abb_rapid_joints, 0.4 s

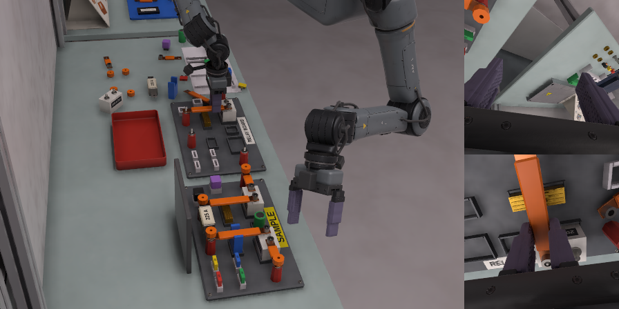R joints 56 47 -112 122 -59 -43 -6, 219 -201 76, 0 0 -100, -29 -96 0, 22. L joints -19 15 20 126 18 -89 -17, 363 505 237, 31 41 -86, -26 90 34, 94. Torso joints 627. Base. Camera 970 1166 1098, -41 -68 -61, -87 49 5
T_ROB_R: MoveAbsJ [56.5,47.0,-111.6,122.0,-58.7,-43.0,-6.1], vmax, fine, tool0;
T_ROB_R: g_MoveTo 21.7;
T_ROB_L: MoveAbsJ [-18.5,15.3,19.9,126.2,18.1,-88.9,-16.9], vmax, fine, tool0;
T_ROB_L: g_MoveTo 94.0;
Set_torso [627.1];
Set_base [0.0,0.0,0.0];

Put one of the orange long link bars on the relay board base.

T_ROB_R: MoveAbsJ [56.4,47.2,-111.6,122.0,-58.6,-43.0,-6.3], vmax, fine, tool0;
T_ROB_R: g_MoveTo 33.6;
T_ROB_L: MoveAbsJ [-18.5,15.3,19.9,126.2,18.1,-89.0,-17.0], vmax, fine, tool0;
Set_base [0.0,0.1,0.0];
